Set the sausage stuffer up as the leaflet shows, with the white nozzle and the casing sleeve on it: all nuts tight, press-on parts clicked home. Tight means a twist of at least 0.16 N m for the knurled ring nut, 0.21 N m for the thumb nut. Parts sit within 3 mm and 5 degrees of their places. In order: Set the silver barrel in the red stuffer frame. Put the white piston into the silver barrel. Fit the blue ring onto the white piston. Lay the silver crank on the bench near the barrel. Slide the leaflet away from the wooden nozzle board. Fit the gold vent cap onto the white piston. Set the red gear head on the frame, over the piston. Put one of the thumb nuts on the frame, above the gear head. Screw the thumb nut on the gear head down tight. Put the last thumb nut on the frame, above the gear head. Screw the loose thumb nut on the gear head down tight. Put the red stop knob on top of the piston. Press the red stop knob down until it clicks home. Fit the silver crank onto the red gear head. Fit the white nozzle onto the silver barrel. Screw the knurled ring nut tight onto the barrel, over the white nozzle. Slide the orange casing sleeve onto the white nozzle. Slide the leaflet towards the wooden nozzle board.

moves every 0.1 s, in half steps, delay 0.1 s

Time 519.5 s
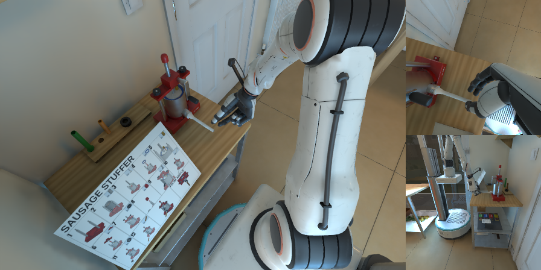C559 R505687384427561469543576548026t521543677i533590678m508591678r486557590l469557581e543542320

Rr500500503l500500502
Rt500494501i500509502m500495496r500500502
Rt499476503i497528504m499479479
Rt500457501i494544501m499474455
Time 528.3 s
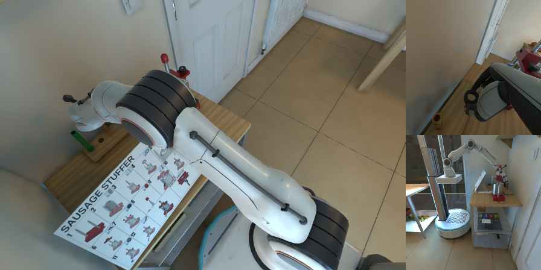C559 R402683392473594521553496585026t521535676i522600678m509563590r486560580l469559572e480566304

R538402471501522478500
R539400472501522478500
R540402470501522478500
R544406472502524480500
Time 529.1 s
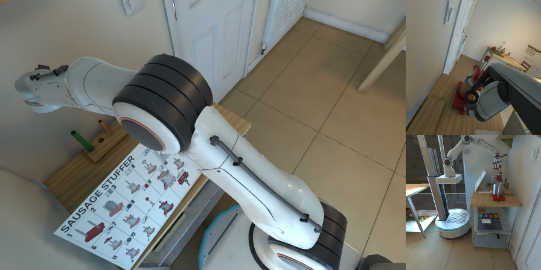C559 R424644381498596526578485561026t521535676i522600678m509563589r486560580l469559572e488551295

R591484491495530544500
R591484491497530545500
R594484490497530545500
R597484489496530546500
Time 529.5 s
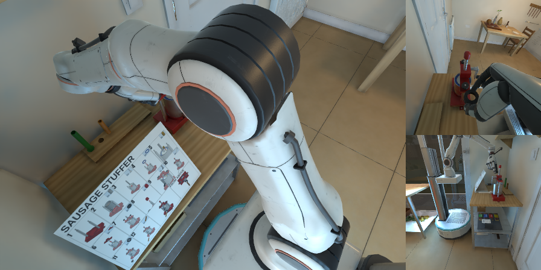C559 R441640379473592528589514542026t522535676i522600678m509563589r485561579l469559572e509535290

R597484489495532548500
R598486487495532548500
R599486486495532548500
R599492486495532548500
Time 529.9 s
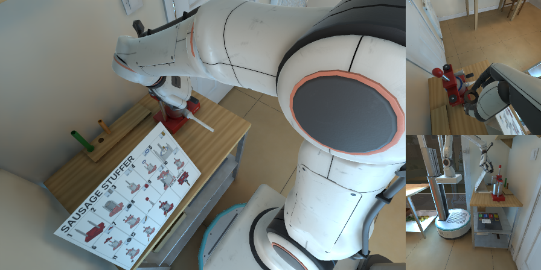C559 R460636378448578535585548521026t522535676i522600678m509563589r485561579l469559572e531526279

R598510487491530543500
R595534488486526536500
R589554490481524528500
R585566489478520522500
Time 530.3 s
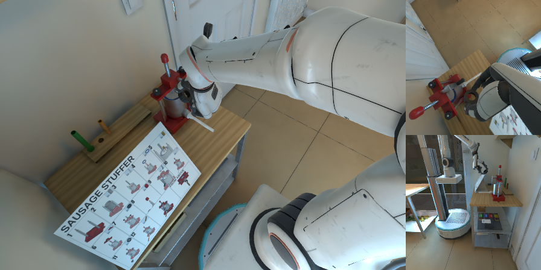C559 R478637376434561544569573502026t522535676i522600678m509563589r485561579l469559572e545524266

R582572490475518520500
R582572490475518520500
R580572489477520519500
R574572488479520520500
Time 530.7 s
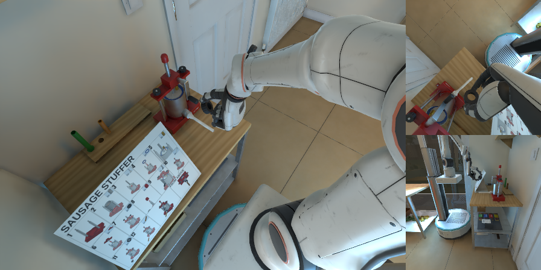C559 R499653374430555544551583477026t522535676i522600678m509563589r485561579l469559572e543525271

R562576485478526526500
R544580484476532533500
R519574483477538535500
R498568483479542536500
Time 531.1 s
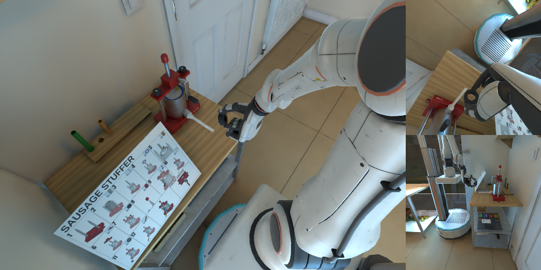C559 R512669372428548549526585455026t522535676i522600678m509563589r485561579l469559572e545527288

R489564480481542537500
R487564479480542539500
R488562481481542537500
R487560483481540537500
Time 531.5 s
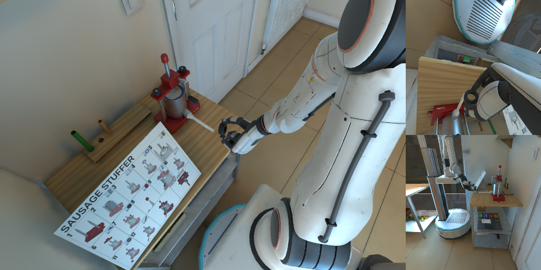C559 R512683369433537565485579440026t522535676i522600678m509563589r485561579l469559572e551535308

R488550484485532530500
R491536488490522522500
R493516492495512513500
hold
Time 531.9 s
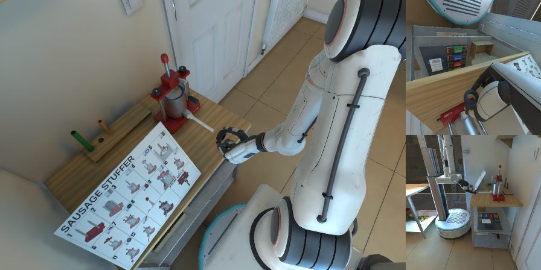C559 R510694367444531577453565440026t522535676i522600678m509563589r485561579l469559572e556547324

R498498499
R498500499
hold
R495500504500498500500
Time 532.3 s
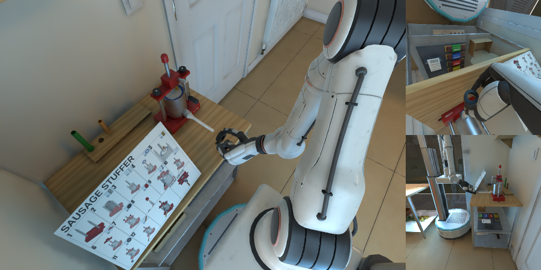C559 R510695367444530578451563440026t522535676i522600678m509563589r485561579l469559572e557548326

R489498510502498501500
R485498517501498503500
R481498521502498504500
R468500530504498500500
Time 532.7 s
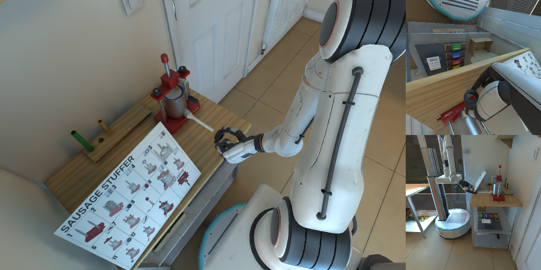C559 R508695369443529577451563440026t522535676i522600678m509563589r485561579l469559572e556549327

R457500535504498498500
R449500540505500496500
R446500540505500496500
R444500541506500497500
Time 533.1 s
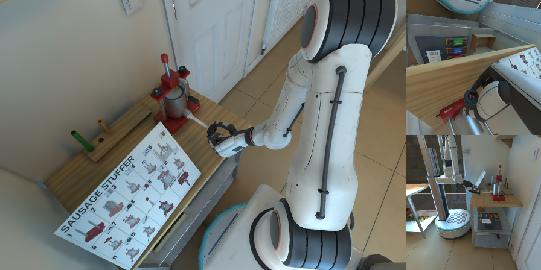C559 R501695376443528577452565441026t522535676i522600678m509563589r485561579l469559572e548550329

R444498541506500497500
R445498542505500496500
R448498541505500496500
R456500532505498496500
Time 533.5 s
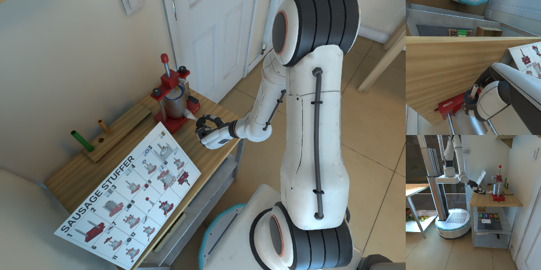C559 R487695387444525579454569445026t522535676i522600678m509563589r485561579l469559572e538552330

R467498525
R484498512501500498500
hold
hold
